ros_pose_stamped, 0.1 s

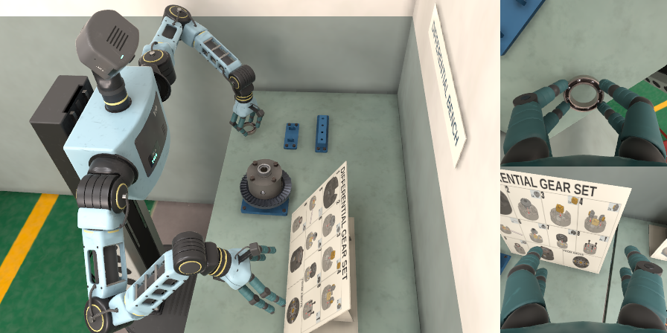R 469 -339 260, 69 19 -70, 27 -96 0, 112, tips 18 -66 131, 19 65 131, -19 65 132, -19 -66 131. L 296 357 56, 0 0 -100, -65 -76 0, 41, tips 20 29 130, 19 -29 131, -19 -29 130, -19 29 131. Base. Camera 576 -836 1223, -16 64 -75, 99 14 -8
right_pose: {position: {x: 0.4686, y: -0.3389, z: 0.2604}, orientation: {x: -0.914, y: -0.124, z: -0.383, w: 0.051}}
right_gripper: {position: 0.1117}
right_thumb: {thumb_x: 0.0185, thumb_y: -0.0655, thumb_z: 0.1312}
right_index: {index_x: 0.0186, index_y: 0.0655, index_z: 0.1310}
right_middle: {middle_x: -0.0186, middle_y: 0.0653, middle_z: 0.1316}
right_ring: {ring_x: -0.0186, ring_y: -0.0658, ring_z: 0.1312}
left_pose: {position: {x: 0.2959, y: 0.3572, z: 0.0558}, orientation: {x: 0.938, y: -0.346, z: 0.001, w: 0.000}}
left_gripper: {position: 0.0413}
left_thumb: {thumb_x: 0.0198, thumb_y: 0.0286, thumb_z: 0.1297}
left_index: {index_x: 0.0186, index_y: -0.0289, index_z: 0.1305}
left_middle: {middle_x: -0.0186, middle_y: -0.0286, middle_z: 0.1304}
left_ring: {ring_x: -0.0186, ring_y: 0.0289, ring_z: 0.1305}
base: {forward: 0.0000, left: 0.0000, turn_left: 0.000}

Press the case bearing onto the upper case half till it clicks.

right_pose: {position: {x: 0.4690, y: -0.3391, z: 0.2600}, orientation: {x: -0.914, y: -0.124, z: -0.383, w: 0.052}}
right_gripper: {position: 0.1112}
right_thumb: {thumb_x: 0.0184, thumb_y: -0.0657, thumb_z: 0.1312}
right_index: {index_x: 0.0186, index_y: 0.0652, index_z: 0.1309}
right_middle: {middle_x: -0.0186, middle_y: 0.0652, middle_z: 0.1315}
right_ring: {ring_x: -0.0186, ring_y: -0.0656, ring_z: 0.1312}
left_pose: {position: {x: 0.3288, y: 0.3295, z: 0.1183}, orientation: {x: 0.935, y: -0.355, z: 0.000, w: 0.001}}
left_gripper: {position: 0.0265}
left_thumb: {thumb_x: 0.0188, thumb_y: 0.0009, thumb_z: 0.1195}
left_index: {index_x: 0.0186, index_y: 0.0155, index_z: 0.1077}
left_middle: {middle_x: -0.0186, middle_y: 0.0156, middle_z: 0.1077}
left_ring: {ring_x: -0.0186, ring_y: -0.0152, ring_z: 0.1078}
